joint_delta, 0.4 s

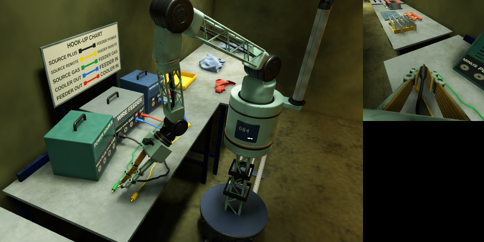R joints 30 58 131 5 -56 3, 697 -409 106, 58 -42 -70, -60 -80 -2, 24. Torso joints 333. Base. Camera 1449 153 1006, -78 -32 -53, -41 91 4

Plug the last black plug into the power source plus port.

R505504500714505534476 B500500500
